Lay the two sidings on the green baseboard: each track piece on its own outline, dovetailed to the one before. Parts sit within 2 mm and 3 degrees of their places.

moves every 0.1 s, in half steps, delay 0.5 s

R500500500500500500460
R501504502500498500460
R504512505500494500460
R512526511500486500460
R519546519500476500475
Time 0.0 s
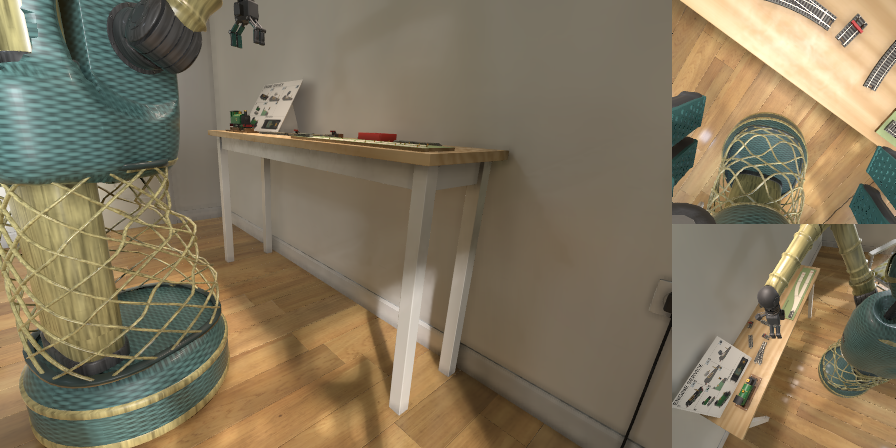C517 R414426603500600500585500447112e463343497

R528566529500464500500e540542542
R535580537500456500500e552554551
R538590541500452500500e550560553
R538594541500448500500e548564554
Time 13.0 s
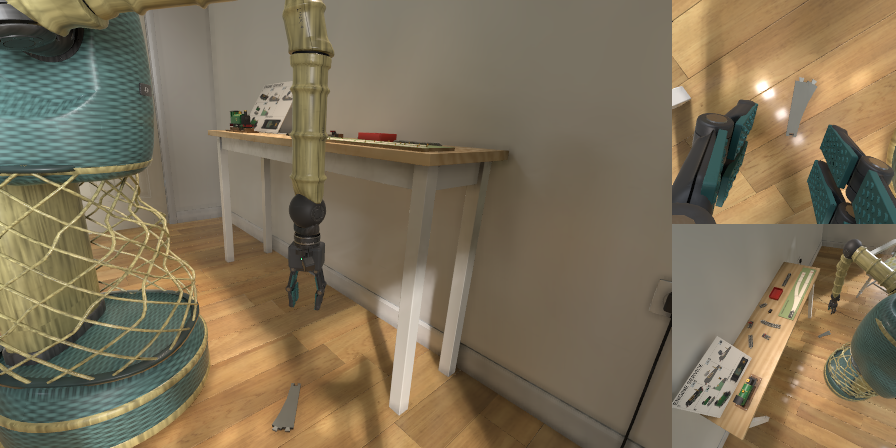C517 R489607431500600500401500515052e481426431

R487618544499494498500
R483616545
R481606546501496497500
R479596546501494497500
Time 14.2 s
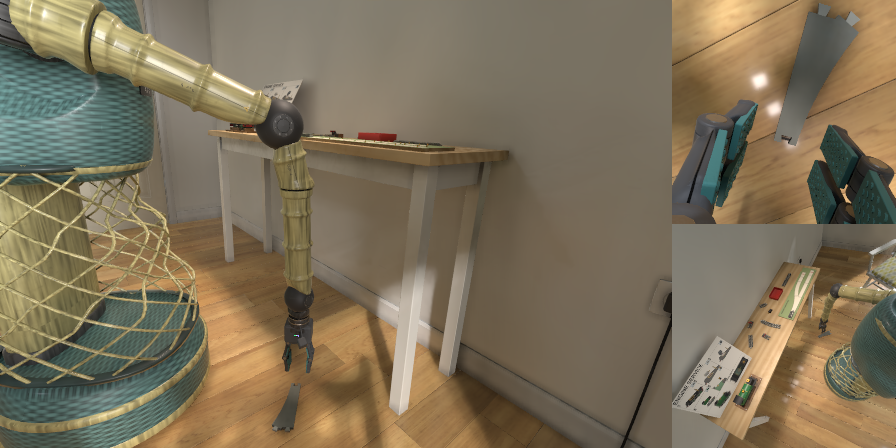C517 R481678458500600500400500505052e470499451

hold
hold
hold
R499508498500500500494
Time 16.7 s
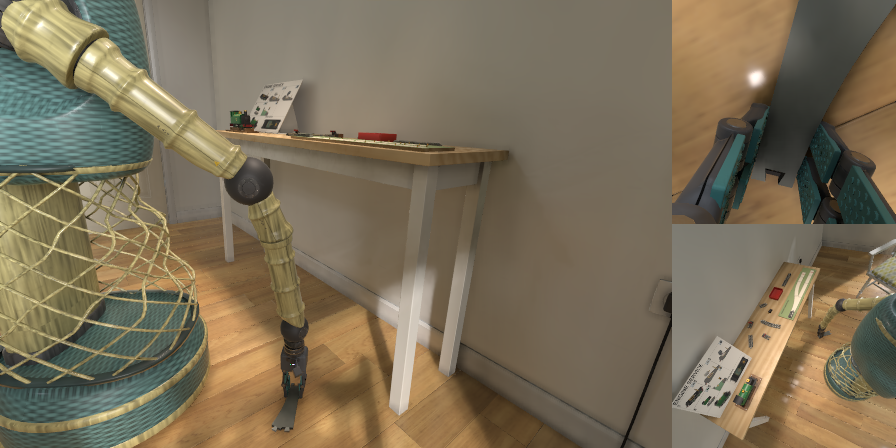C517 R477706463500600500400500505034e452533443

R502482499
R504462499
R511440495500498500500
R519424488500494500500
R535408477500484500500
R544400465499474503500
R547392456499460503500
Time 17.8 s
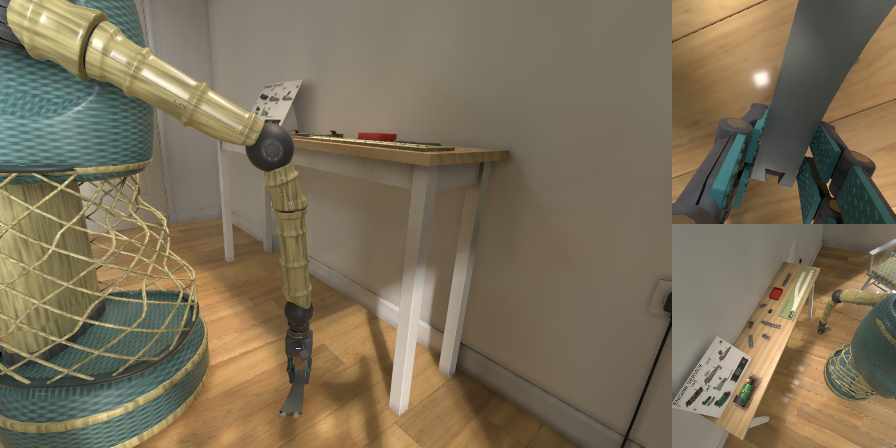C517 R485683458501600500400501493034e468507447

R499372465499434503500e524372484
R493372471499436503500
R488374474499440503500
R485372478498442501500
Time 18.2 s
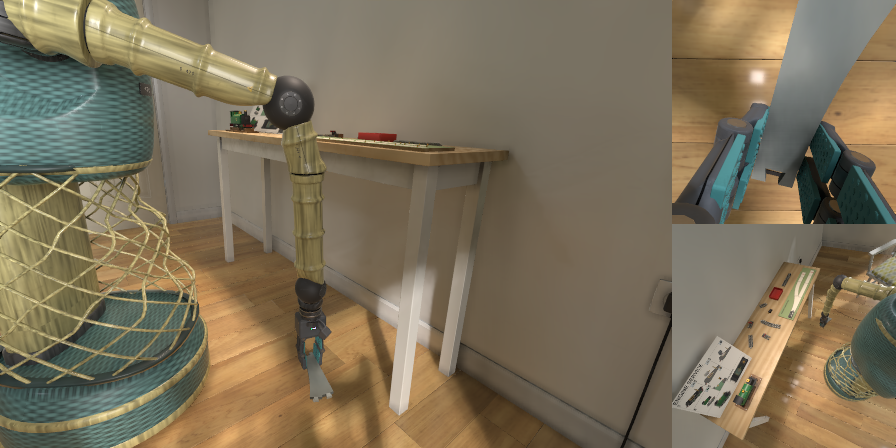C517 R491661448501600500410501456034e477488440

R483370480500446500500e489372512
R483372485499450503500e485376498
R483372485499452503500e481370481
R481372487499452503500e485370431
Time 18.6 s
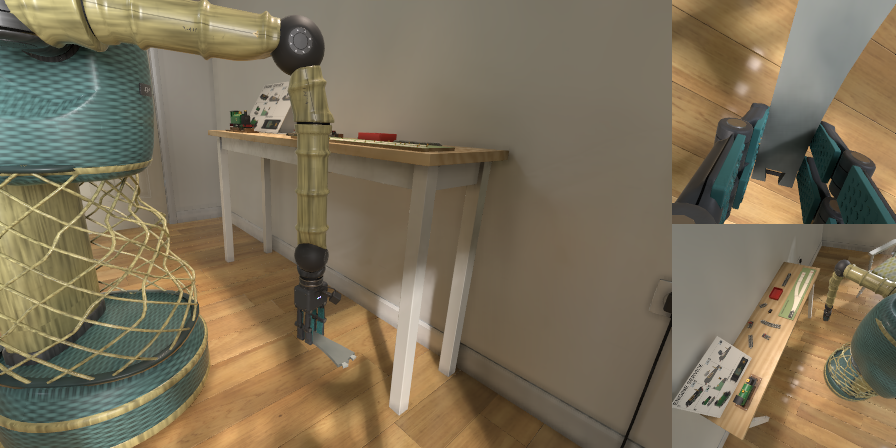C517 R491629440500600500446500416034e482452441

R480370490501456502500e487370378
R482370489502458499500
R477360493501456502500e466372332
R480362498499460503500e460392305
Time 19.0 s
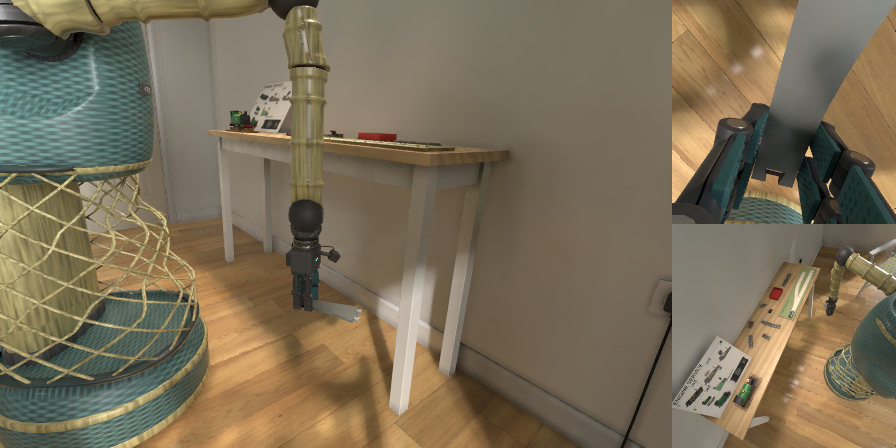C517 R488605437500600500478500402034e479431446

R484372495501464502500e450412321
R489372497503466501500
R492370502501468502500
R493370504501468502500e425440375
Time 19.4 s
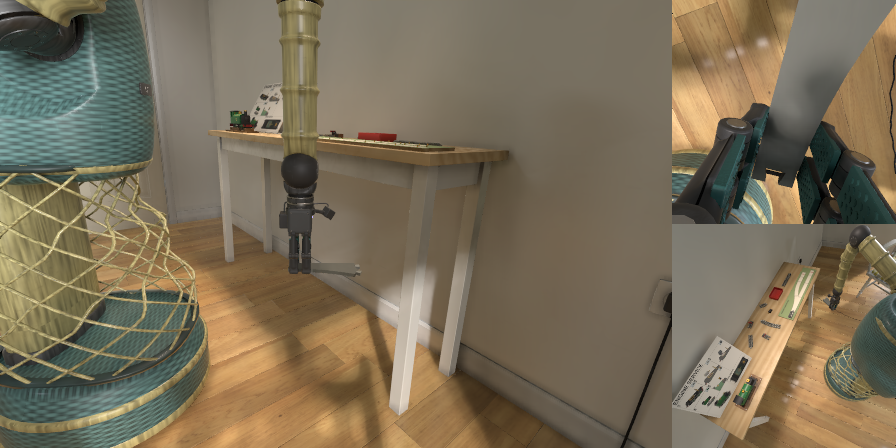C517 R484576434501600500511500401034e474403431

R495370504501470502500e422448384
R499368504501472502500e422454399
R503368510500472500500e424462413
R507370515500472500500e430470425
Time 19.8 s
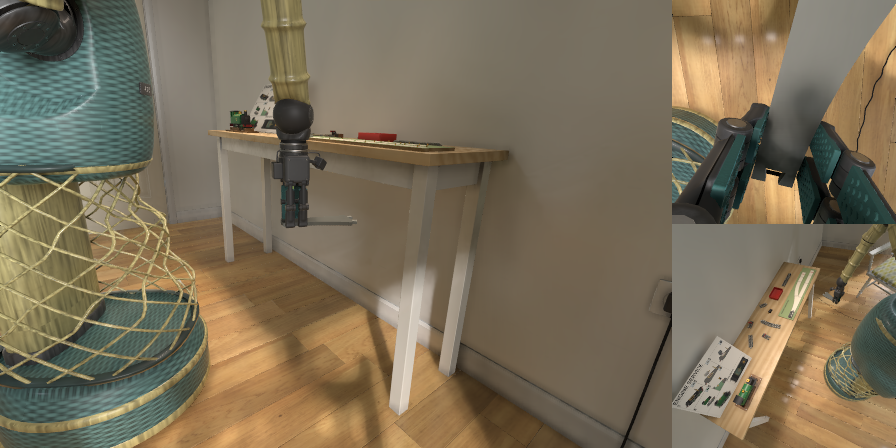C517 R481547433501600500537500407034e463381395

R510372520500472500500e437476440
R519372528501474502500e451482457
R528378535499474503500e467486475
R540390553498474501500e490490503
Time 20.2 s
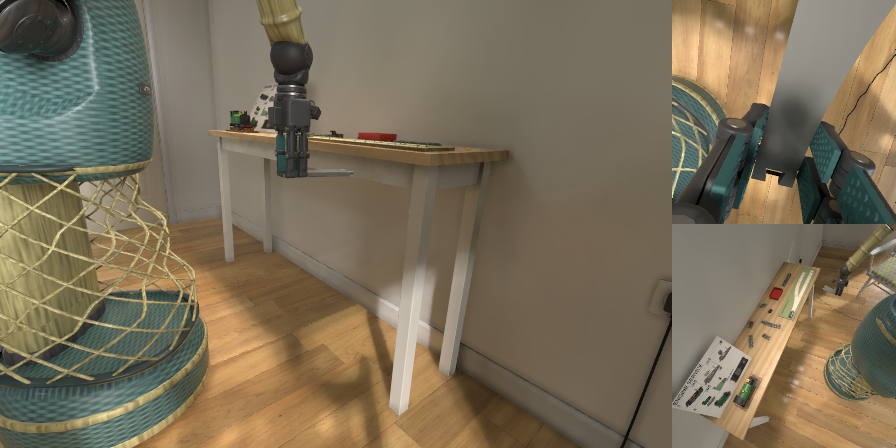C517 R480518434500600500557500418034e446368371

R552412572500474500500
R564452591500476500500
R572494603500480500500
R571528608502486499500e579532593
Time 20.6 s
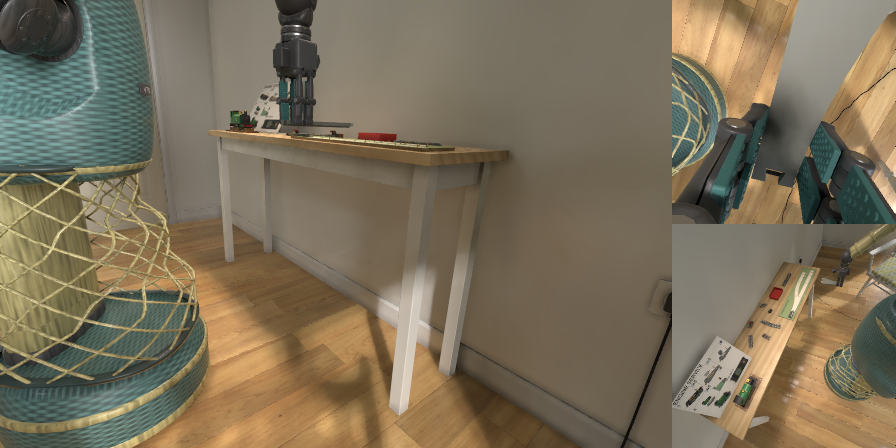C517 R482490439500600500572500431034e432361358

R565552606502490499500e581544592
R556566600501492497500e575548594
R550568593503494497500
R540562580
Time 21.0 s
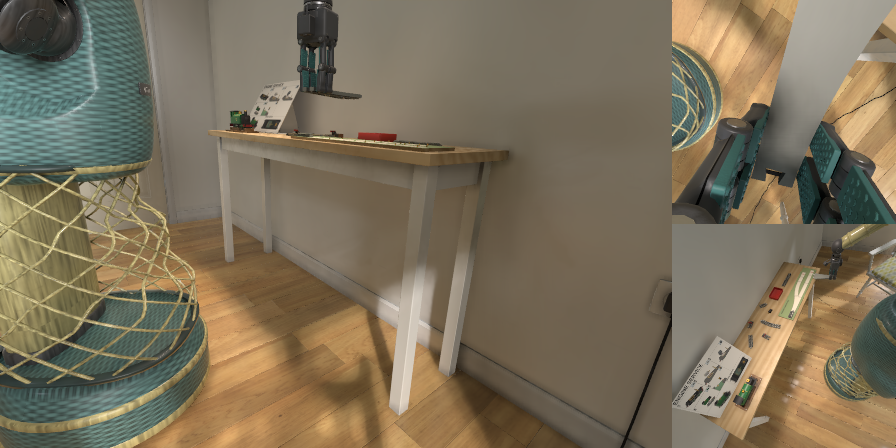C517 R495476458500600499585500447034e438361370

R532552563501498497500
R523536545
R516522531
R507510515
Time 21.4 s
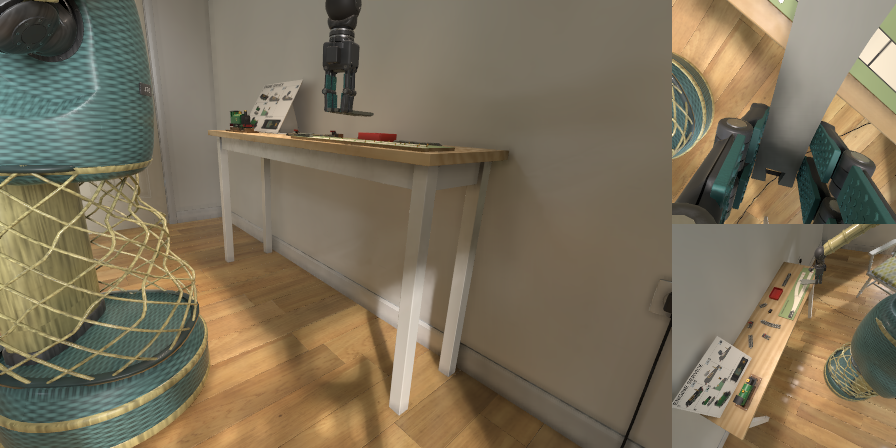C517 R506487477499600499588500452034e451368386

hold
R500500500
hold
R500502500
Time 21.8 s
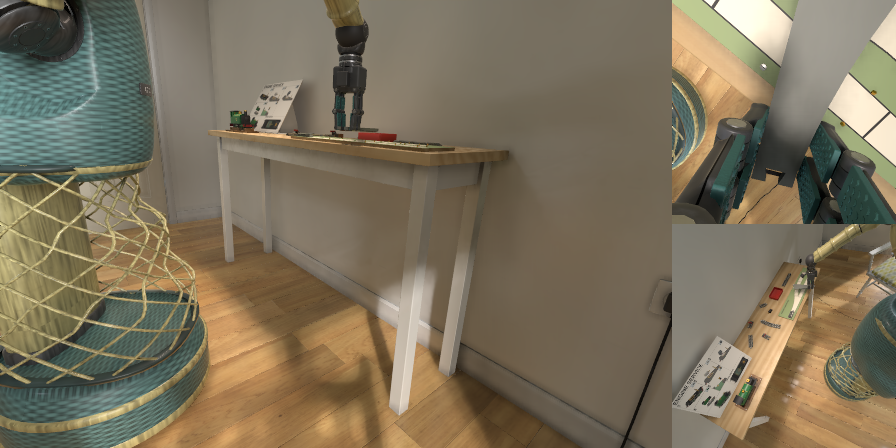C517 R512497489500600499589500454034e460376400

R499510496500494500500
R497520490500490500500
R499526490500492500500
R498524494500496500516e512518492
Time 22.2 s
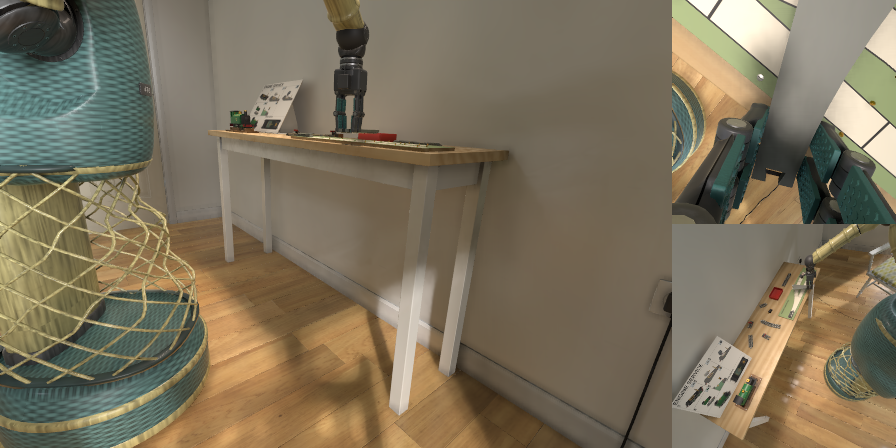C517 R513497490500600500589499454034e461377402

R497514499500498500500e508512493
R500504500e501504497
hold
R500498500502500499500
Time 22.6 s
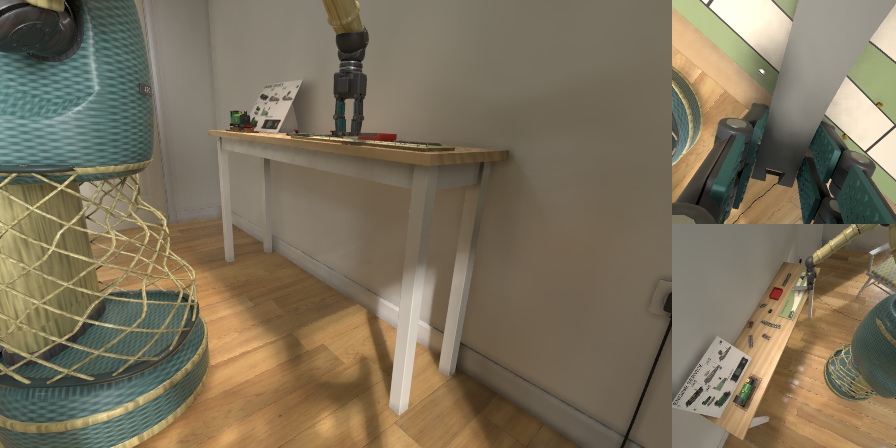C517 R513501489500600500591499458034e462378402

R500496500508500498500
R497496499515500493500
R496492495526500488500
R498490492537500484500
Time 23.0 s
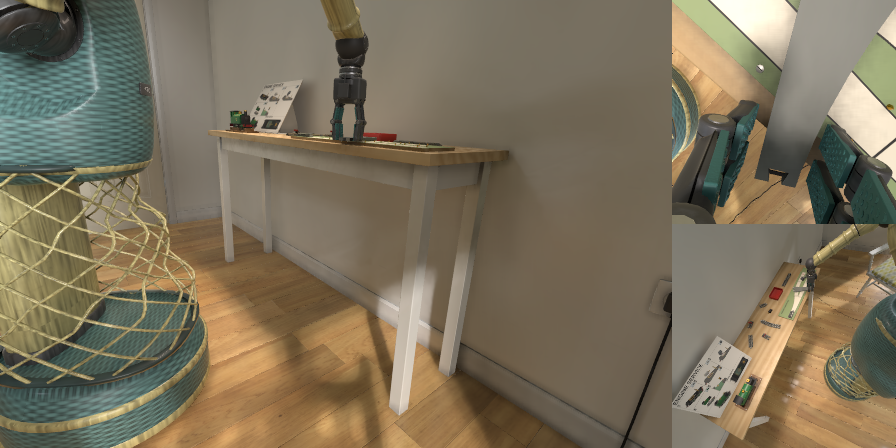C517 R513503489500600500591500459050e463381401

R498490492543498482500
R498492492547498481500
R496494493547500481500
R496494493546500479500
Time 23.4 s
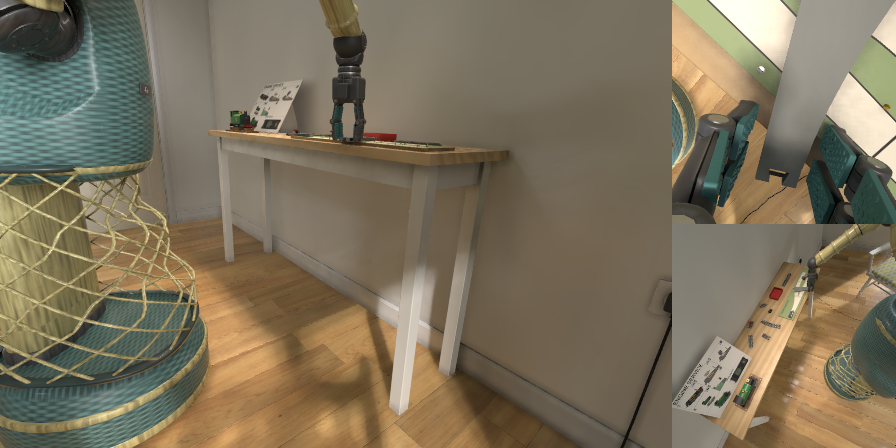C517 R512503488504600508591500459050e462380397

R496496495544500480500
R494498495541498483500
R494500495541498483500e487466525
R496500493543500482500
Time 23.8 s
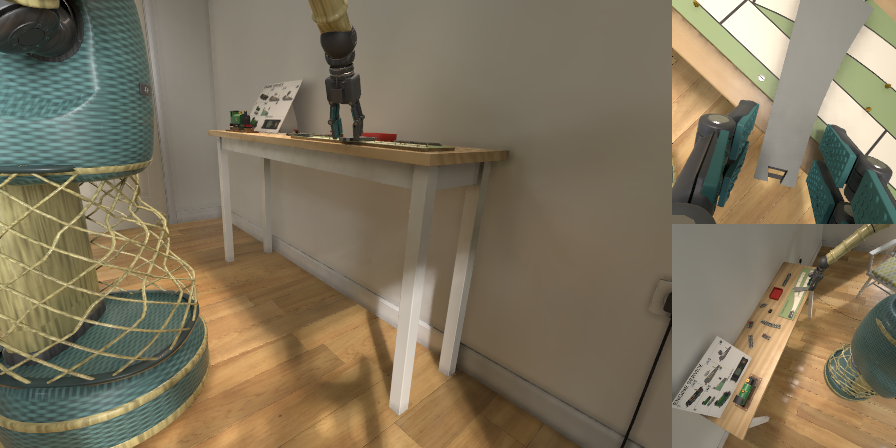C517 R512501487517590540592501460050e458381378

R498502494546500479500
R498504494546500479500
R499508490546500479500
R498508492546500479500
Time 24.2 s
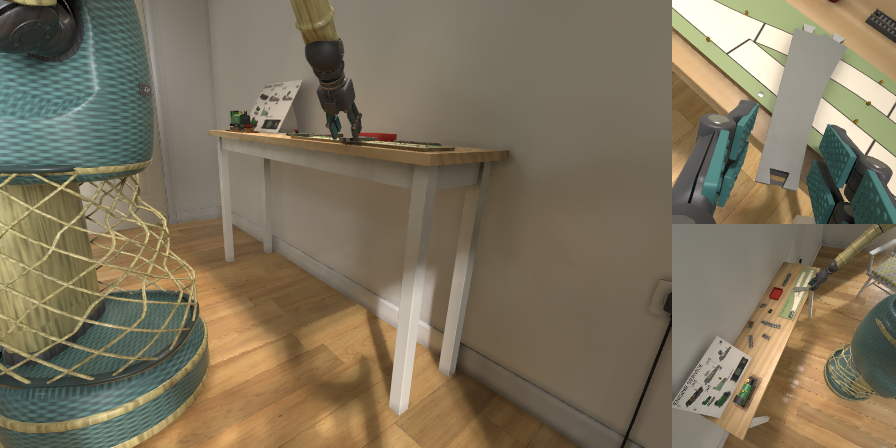C517 R511500486527570566592501461050e454379369

R497510497542500481500
R497510497537500484500
R497508499529500487500
R499504498518500492500
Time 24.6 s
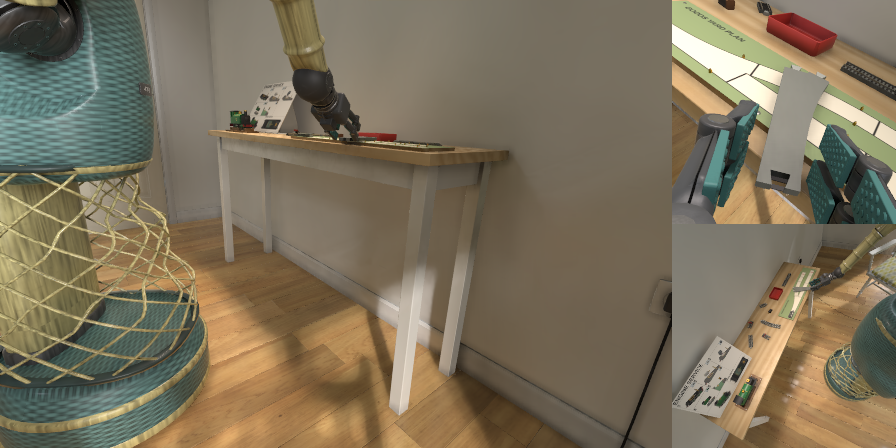C517 R510501484536535587592500461050e458387366

R500502500511500495500
hold
hold
R500500500
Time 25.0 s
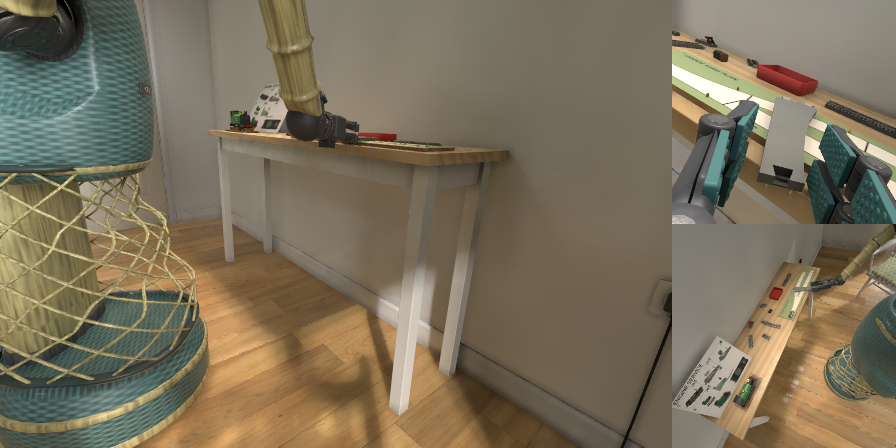C517 R510502483539508592592500461050e463403359

hold
R501500502
R503500503
R506500505
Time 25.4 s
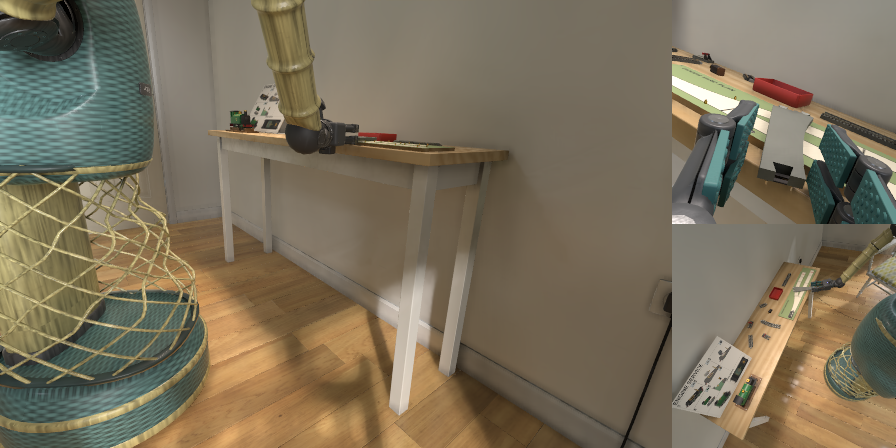C517 R510503483539500592592500461050e465410356

R506498505
R503498503
hold
R501500502501500502460
R501500502501500502460
R500500500500500500460
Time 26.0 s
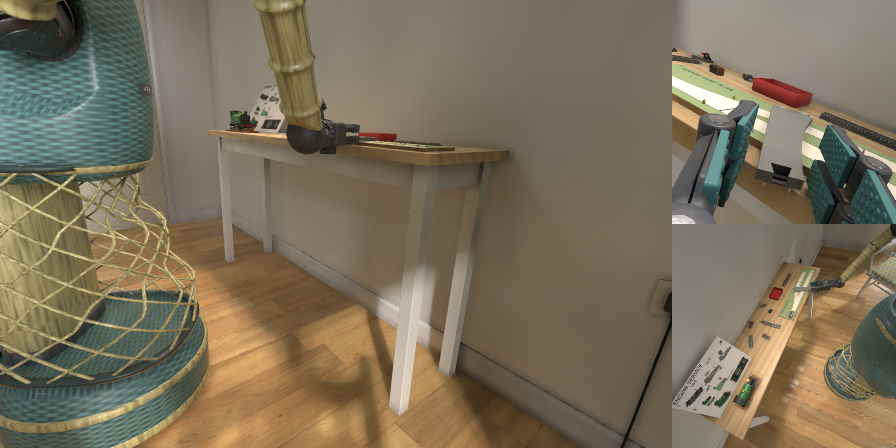C517 R510503483539500592592500461050e466410357

R500500500499500498468
hold
hold
hold
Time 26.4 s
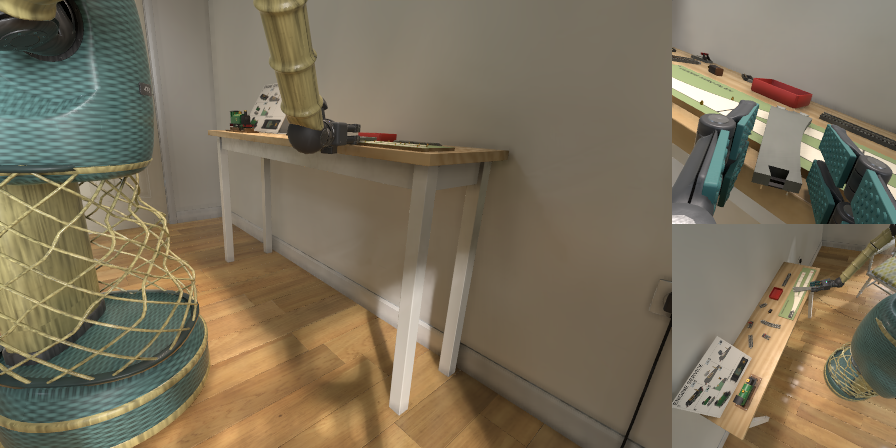C517 R511503484539500592592501461040e466410357

hold
R500482500501498502500
R500462500502496506500
R498440501509494522500
R496430501520492544500
R496442499529492560500
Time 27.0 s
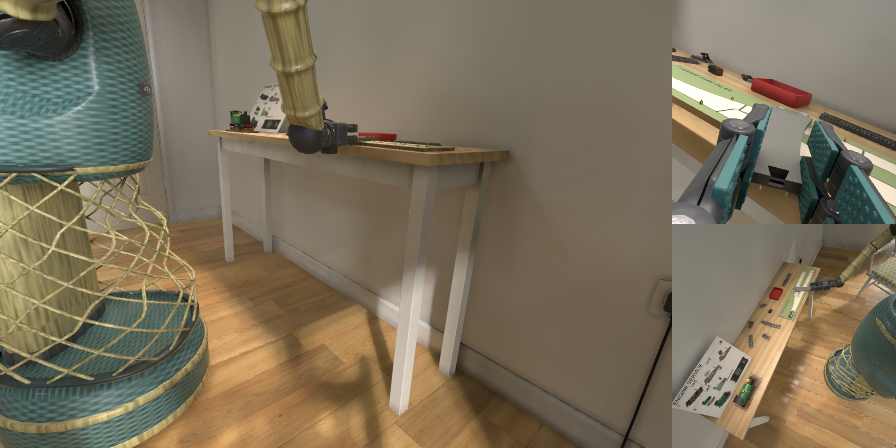C517 R511503484539500592592500461031e466410357

R495464497534494567500
R495480497535496573500
R495486497535496573500
R495490497535496573500e495532472
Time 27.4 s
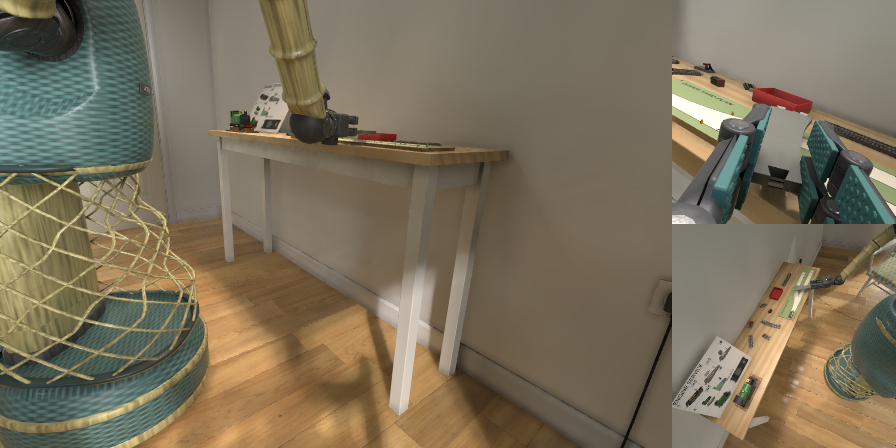C517 R511495484536500593593508464031e463405355

R495492497535498573500e497540471
R495496497535500573500e499536475
R495498497537500572500
R495502497537500572500
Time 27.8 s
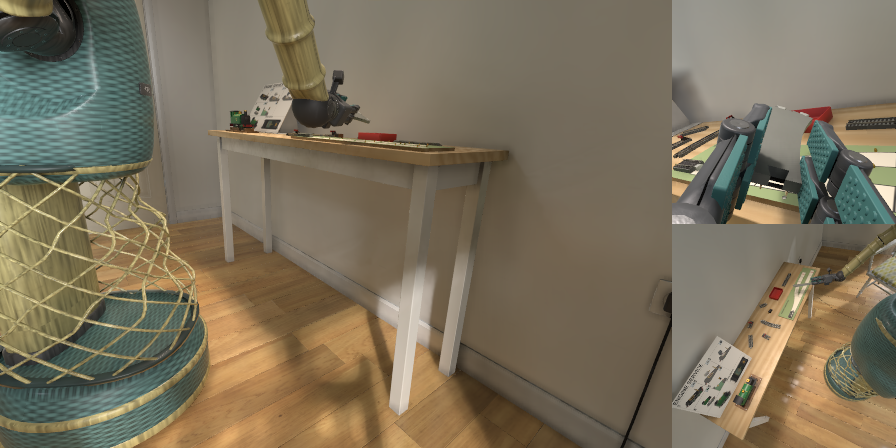C517 R510486483533495594577560476031e459406348

R497506497535500573500
R497506497535500573500
R495508497535502573500
R495510497535502573500
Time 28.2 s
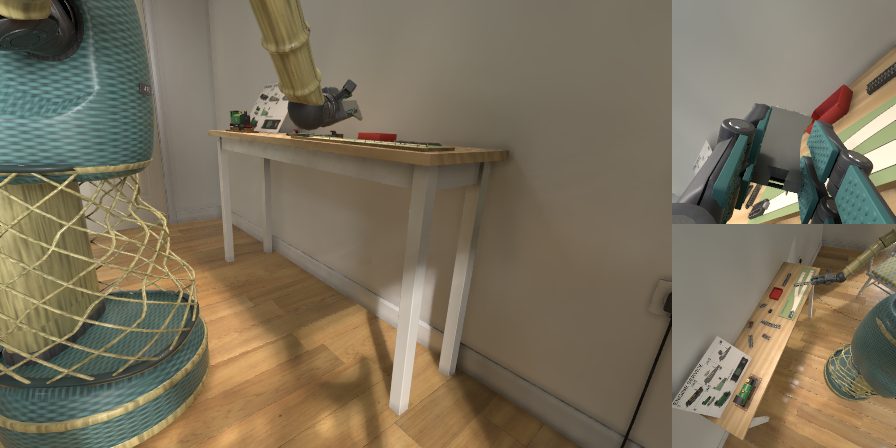C517 R509484482536490593532595498031e458413342

R495516497535502573500
R497520497535504573500
R495524497535504571500
R495534497532504570500
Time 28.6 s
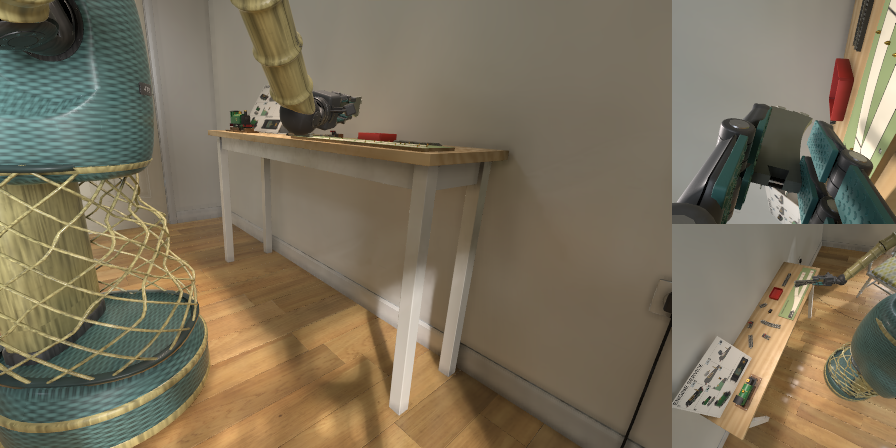C517 R508485482543487590476594525031e458420338

R497544499531506566500
R497554499524508551500
R497558499515506533500
R498548501507504517500
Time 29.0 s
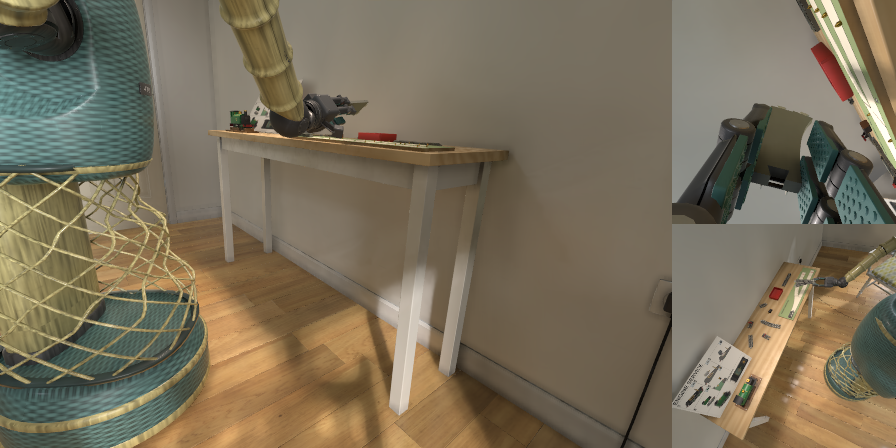C517 R508489481551490585433557547031e457428334

R500532500502504506500
R500516500
hold
hold
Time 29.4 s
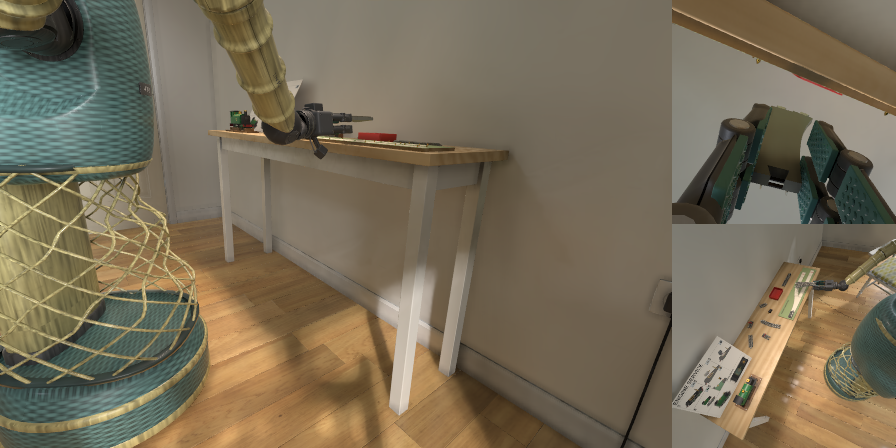C517 R507498480558498581419508558031e457438332

hold
R499508509502504499500
R498516513502508499500
R502520512502508499500
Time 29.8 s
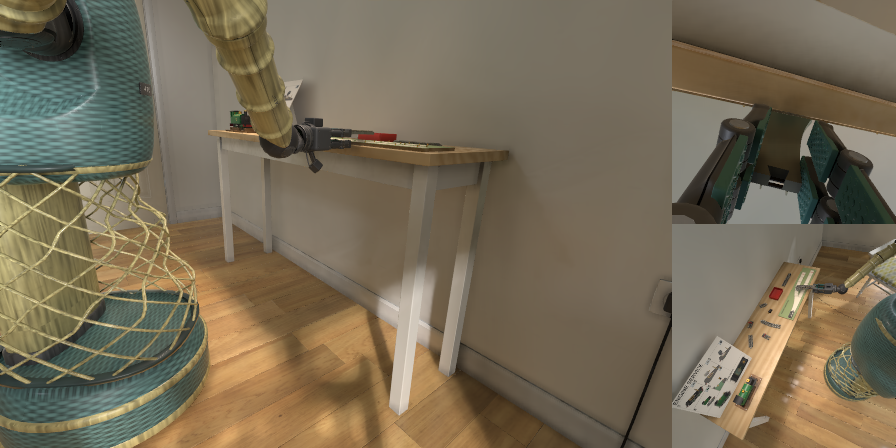C517 R507506480560500580420500560031e459443333

R502516508
R501512504
R501508502
R501504502
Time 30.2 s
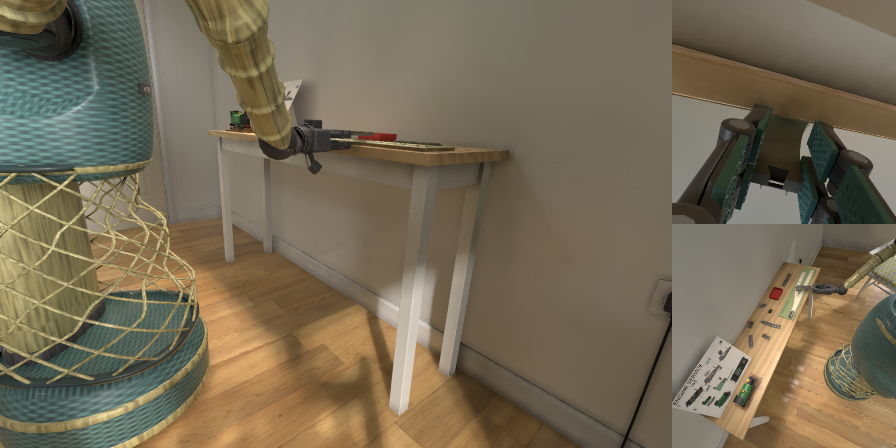C517 R507508482563499578422500563031e461444335

R500502500500500500512
R498502501
hold
hold
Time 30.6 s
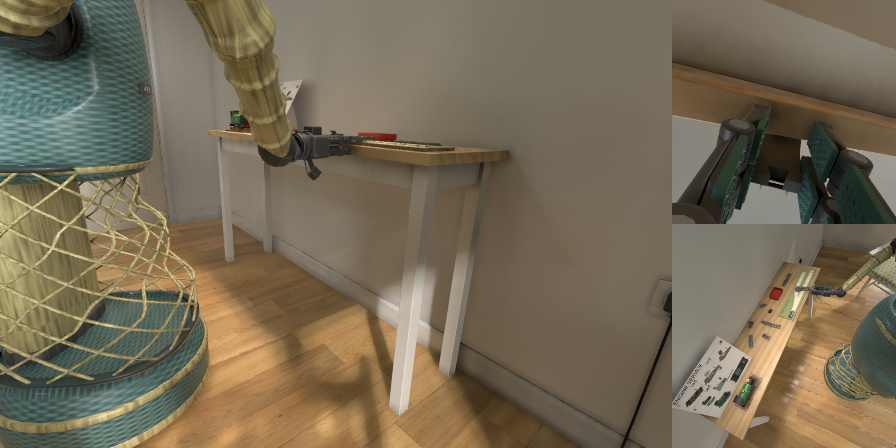C517 R507511482564499577423499564031e462447337

R500496500
R500482500499500503500
R499466498495500504500
R497450499485500507500e484442484
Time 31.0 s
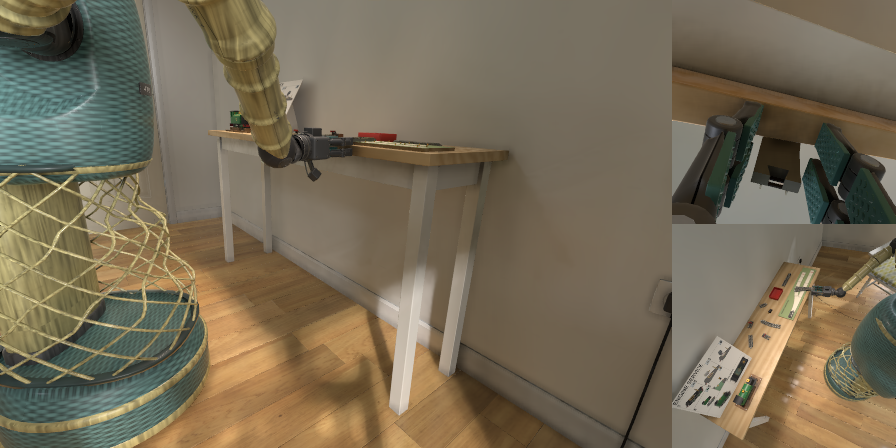C517 R507511483564499577423499564044e462447337

R498442501477500507500e484416497
R499440503473498506500e486384509
R501454504467496502500e487368527
R501464504461494497500
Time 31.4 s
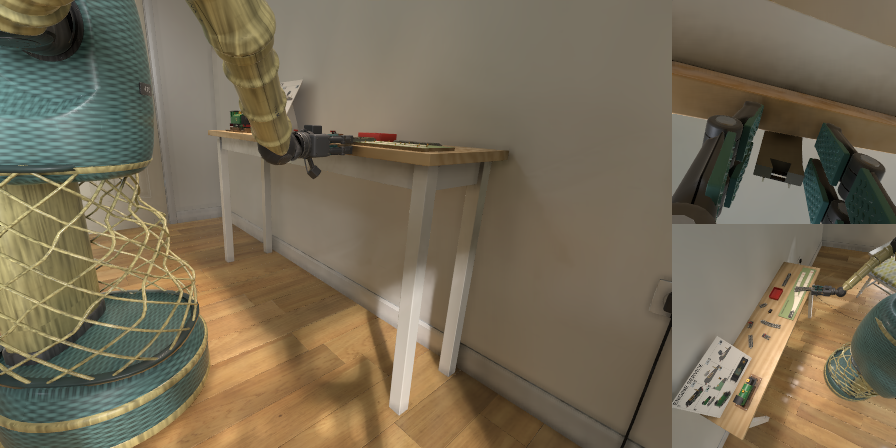C517 R507509482564500577423499564044e462446337

R503470501459492496500
R503470501459492496500e476360564
R503474503449486491500e470362572
R504476505434476485500e460350592
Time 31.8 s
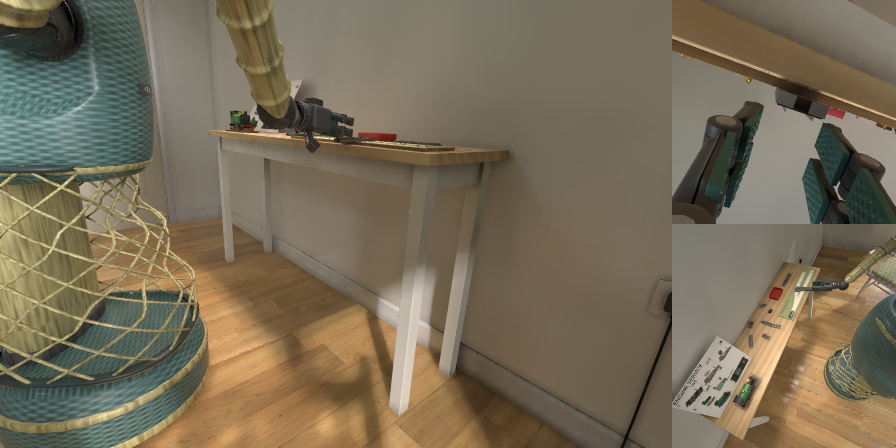C517 R507496482562519576422509562044e458421338

R504480505429468482500e452348614
R504484505431462482500e446360628
R504490505433456481500e446376641
R504494505436452482500e445394645
